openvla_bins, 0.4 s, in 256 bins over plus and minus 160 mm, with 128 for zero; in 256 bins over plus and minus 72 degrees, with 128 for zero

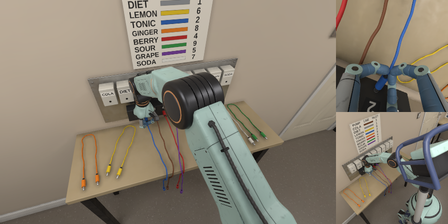R -114 64 807, -1 69 72, -97 18 -19, 0, tips 0 -14 133, 5 1 134, -5 3 134. Base. Camera 1515, 0 -72 -69

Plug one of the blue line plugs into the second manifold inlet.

128 124 128 128 128 128 11 128 131 125 124 126 123 132 125 123 128 128 128
